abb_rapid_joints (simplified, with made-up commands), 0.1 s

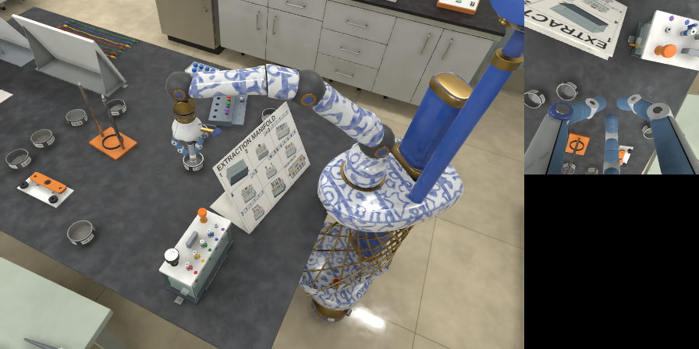R joints 13 44 -5 51 4 85 -42, 625 -155 1111, 1 1 -100, 91 42 1, 19, tips 0 -18 146, 15 8 147, -16 9 146. Torso joints 575. Base. Camera 706 596 1924, -25 -58 -78, -94 35 4
MoveAbsJ [13.1,43.7,-5.5,51.1,4.4,85.0,-42.4], v10, fine, tool0;
g_MoveTo 19.2;
Set_thumb [0.0,-17.6,146.2];
Set_index [15.0,8.3,146.6];
Set_middle [-15.5,9.0,146.3];
Set_torso [574.6];
Set_base [0.0,0.0,0.0];

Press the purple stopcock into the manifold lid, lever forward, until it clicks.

MoveAbsJ [17.4,46.2,-4.8,51.5,3.6,81.7,-51.3], v300, fine, tool0;
g_MoveTo 19.6;
Set_thumb [0.0,-17.7,146.2];
Set_middle [-15.3,8.7,146.4];
